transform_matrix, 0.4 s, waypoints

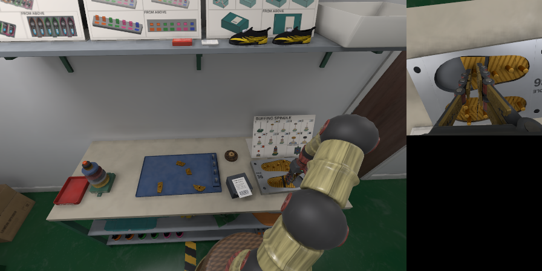R 367 -487 58, 0 0 -100, 31 95 0, 10. Base. Camera 53 160 951, 67 -21 -72, -30 -95 0
matrix: -0.951 0.310 0.001 0.367 0.310 0.951 0.001 -0.487 -0.001 0.001 -1.000 0.058; gripper: 0.010
base: 0.000 0.000 0.000

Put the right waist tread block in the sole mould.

matrix: -0.951 0.310 0.002 0.369 0.310 0.951 0.001 -0.478 -0.001 0.001 -1.000 0.055; gripper: 0.007
